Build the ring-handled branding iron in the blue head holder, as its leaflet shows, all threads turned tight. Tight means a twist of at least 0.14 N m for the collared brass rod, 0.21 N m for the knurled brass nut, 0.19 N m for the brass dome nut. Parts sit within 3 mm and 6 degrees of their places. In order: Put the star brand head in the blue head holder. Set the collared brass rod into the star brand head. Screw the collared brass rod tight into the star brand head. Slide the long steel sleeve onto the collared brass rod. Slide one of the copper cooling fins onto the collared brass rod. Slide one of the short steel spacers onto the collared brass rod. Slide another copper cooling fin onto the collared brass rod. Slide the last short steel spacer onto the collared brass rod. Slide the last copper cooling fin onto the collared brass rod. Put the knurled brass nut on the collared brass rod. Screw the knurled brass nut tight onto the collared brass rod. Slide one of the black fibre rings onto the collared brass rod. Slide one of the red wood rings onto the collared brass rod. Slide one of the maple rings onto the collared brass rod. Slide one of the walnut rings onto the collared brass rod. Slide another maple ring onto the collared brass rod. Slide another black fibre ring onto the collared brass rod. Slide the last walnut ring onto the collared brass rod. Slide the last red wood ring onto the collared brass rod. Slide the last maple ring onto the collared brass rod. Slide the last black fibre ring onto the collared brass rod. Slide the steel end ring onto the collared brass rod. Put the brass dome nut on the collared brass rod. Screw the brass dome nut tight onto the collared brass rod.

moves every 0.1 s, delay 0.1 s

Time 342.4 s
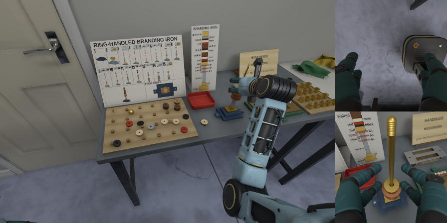C545 R574590378505553585600500494034t519476631i519525631m481525631r481474631e551613280 L399628260500600500598500520112t519566631i519434631m481434631r481566631e381553189 E488545

Rt500505499i500493499m500493499r500506499
Rt500509497i500487496m500486496r500512497
Rt500499500i500500501m500498500r500501501
Ri500504501r500501501
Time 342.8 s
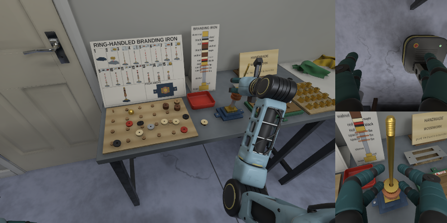C545 R574590378505553585600500494017t519483630i519517630m481521631r481479631e551613280 L399628260500600500598500520112t519566631i519434631m481434631r481566631e381553189 E488545

hold
hold
Rm500498499
Rr500502499
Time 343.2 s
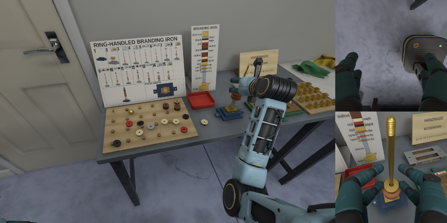C545 R574590378505553585600500494025t519480631i519520631m481522631r481479631e551613280 L399628261500600500598500520112t519566631i519434631m481434631r481566631e381553189 E488545

Rm500497499
Rt500502499i500497499m500495498r500506498
Rt500507498i500490497m500489497r500512497
Rt500511496i500483494m500481493r500519493
Rt500512495i500481492m500477491r500523491
Rt500495502i500506502m500497500r500501500
hold
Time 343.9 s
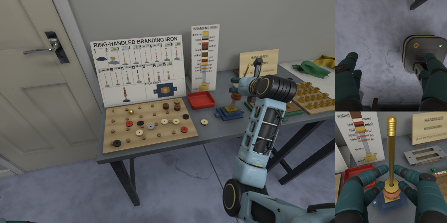C545 R574590378505553585600500494000t519490627i519506626m481521631r481480631e551613280 L399628260500600500598500520112t519566631i519434631m481434631r481566631e381553189 E488545

Ri500513505
Rm500495499r500503499
Rt500500501i500502501m500497499
Rt500505498i500494498m500491497r500509497
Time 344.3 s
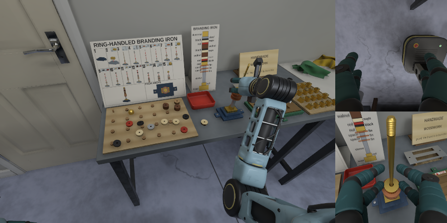C545 R574590378505553585600500494020t519481631i519518631m481522632r481479631e551613280 L399628260500600500598500520112t519566631i519434631m481434631r481566631e381553189 E488545

Rt500510496i500485495m500483494r500517494
Rt500514494i500478491m500475490r500525490
Rt500510496i500484493m500477491r500523491
Rt500492503i500512504m500496500r500503500
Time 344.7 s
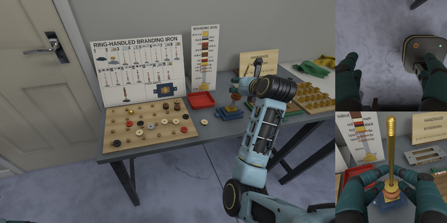C545 R574590378506553585600500494000t519491627i519506627m481521631r481480631e551613280 L399628260500600500598500520112t519566631i519434631m481434631r481566631e381553189 E488545

Rt500491504r500503500
Rm500495500r500504500
Ri500506502m500493499r500506499
Rm500492499
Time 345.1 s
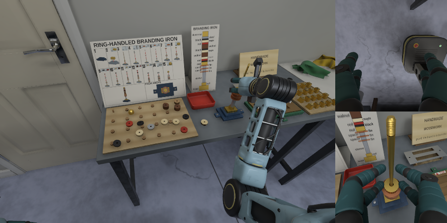C545 R574590378506553585600500494015t519484631i519515630m481522632r481479632e551613280 L399628261500600500598500520112t519566631i519434631m481434631r481566631e381553189 E488545

Rm500491498r500507498
Rm500491498r500508498
Rm500490498r500509498
Rm500490497
Rm500489497r500510497
Rm500488496r500511497
hold
Rm500487496r500512496
Rm500487496r500513496
Rm500486495
Rm500485495r500514495
hold
Rm500484495r500515495
Rm500484494
Rm500483494r500516494
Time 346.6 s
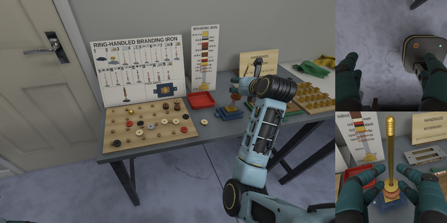C545 R574590378506553585600500494018t519483631i519517631m481520632r481480632e551613280 L399628261500600500598500520112t519566631i519434631m481434631r481566631e381553189 E488545

R501500500500502500500
R500500500500507500500m500482493r500517494
R500500500500512500500
R500500499500515500500m500481493r500518493
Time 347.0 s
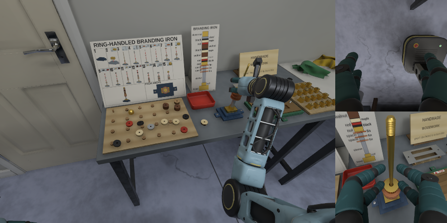C545 R574590378509553584599499489018t519483631i519517631m481520632r481480632e551613280 L399628261500600500598500520112t519566631i519434631m481434631r481566631e381553189 E488545

R500500499500513500500r500518493
Rm500480492r500518493
R501500500501504501500m500479492r500518493
Rm500478491r500518493
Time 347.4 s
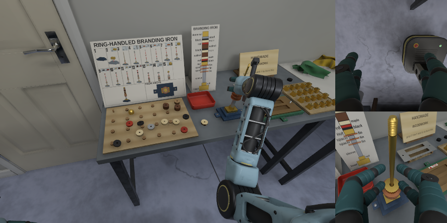C545 R574590378520553582597499477018t519483631i519517631m481521632r481481631e547613279 L399628260500600500598500520112t519566631i519434631m481434631r481566631e381553189 E488545

Rr500519494
R501500499m500477490
R501500499500501500500m500476490
R501500500500506500500
R501500500500511500500m500475489r500520493
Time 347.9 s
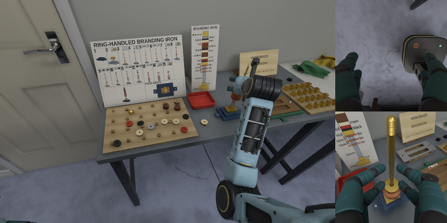C545 R574590378521553582597500476018t519483631i519517631m481521632r481481631e547613279 L399628261500600500598500520112t519566631i519434631m481434631r481566631e381553189 E488545

R501500500500510500500m500475489
Rm500474488
R501500499500503500500r500521492
Rm500473487
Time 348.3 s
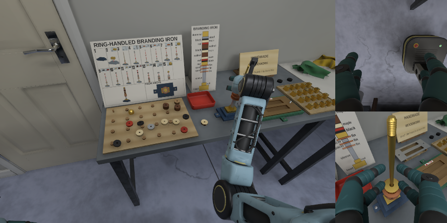C545 R575590378528553580594500467018t519483631i519517631m481521632r481481631e544612280 L399628261500600500598500520112t519566631i519434631m481434631r481566631e381553189 E488545

hold
Rm500472487r500522492
R501500499500504500500m500472486
R501500500500509500500m500471486
R501500500500511500500
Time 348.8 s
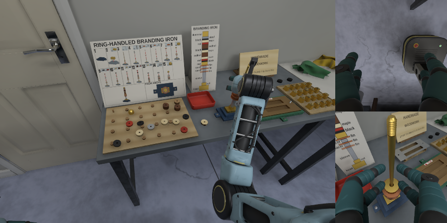C545 R574590378530553580594500465018t519483631i519517631m481520632r481481631e544612279 L399628260500600500598500520112t519566631i519434631m481434631r481566631e381553189 E488545

Rm500470485r500523491
R501500499500505501500
Rm500469484
Rr500524491
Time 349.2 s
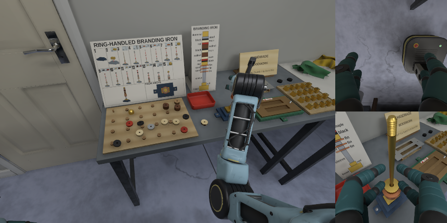C545 R575590378537553576590500457018t519483631i519517631m481520632r481481631e542611280 L399628260500600500598500520112t519566631i519434631m481434631r481566631e381553189 E488545

hold
R501500499500502500500m500468483
R501500500500507500500r500525491
R501500500500511500500m500467482
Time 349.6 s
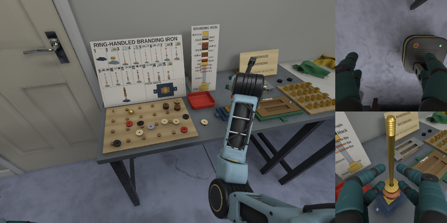C545 R575590378537553576590500456018t519483631i519517631m481520632r481481631e541611280 L399628260500600500598500520112t519566631i519434631m481434631r481566631e381553189 E488545

R501500500500511500500r500526490
Rm500466481
R501500499
Rm500466481r500527489
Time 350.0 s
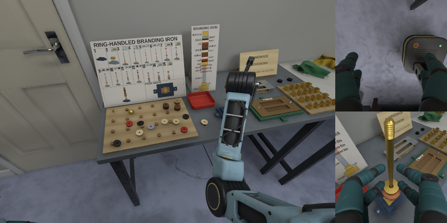C545 R575590378544553572585500448018t519483631i519517631m481519632r481481632e540610281 L399628260500600500598500520112t519566631i519434631m481434631r481566631e381553189 E488545

hold
Rr500529488
Rt500489500i500512500m500478486r500518491
R500500499500500500500m500480487r500516491
Rt500491500m500482488r500515492
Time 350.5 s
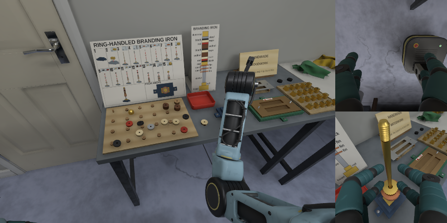C545 R575590378545553572585500447022t519480631i519519631m481518631r481480632e539610281 L399628260500600500598500520112t519566631i519434631m481434631r481566631e381553189 E488545

Ri500504500m500484490r500514493
Rm500486492r500512494
Rm500487494r500511495
Rm500489495r500510496
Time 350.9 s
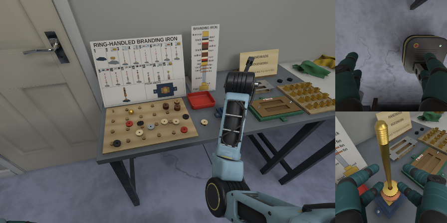C545 R575590378545553572585500447040t519472631i519528631m481518628r481479629e539610281 L399628260500600500598500520112t519566631i519434631m481434631r481566631e381553188 E488545

Rm500491497r500509498
Rm500492498r500507498
Rm500494499r500506499
Rm500496499r500505499
Rm500497500r500503500
Rm500499500r500502500
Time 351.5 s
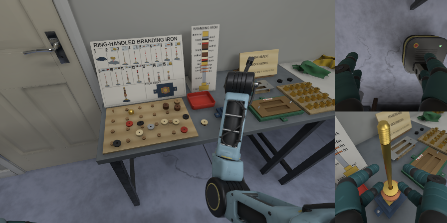C545 R575590378545553572585500447040t519472631i519528631m481519629r481478629e539610281 L399628260500600500598500520112t519566631i519434631m481434631r481566631e381553189 E488545

Rm500500501r500501501
Rm500501501r500500501
R500499498m500502501r500498501
Rm500503500r500497501
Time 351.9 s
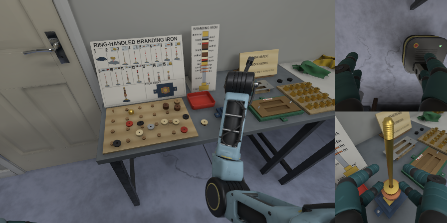C545 R575590378545553572585500447040t519472631i519528631m481522630r481478630e539610281 L399628260500600500598500520112t519566631i519434631m481434631r481566631e381553189 E488545

Rm500503500r500495501
Rm500504500r500495500
Rm500504501r500496500
hold
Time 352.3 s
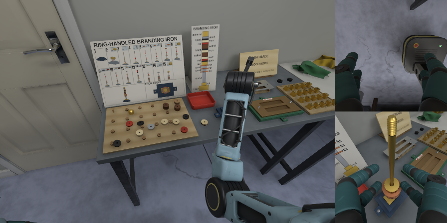C545 R575590377545553572585500447040t519472631i519528631m481526630r481473631e539610281 L399628260500600500598500520112t519566631i519434631m481434631r481566631e381553189 E488545

R502499499500499500500t500501500i500499500m500501500r500499500
R502499499500492500500r500501500
R502499498500483500500r500501500
R502499498500472500500e522508495
R502499498500466500500
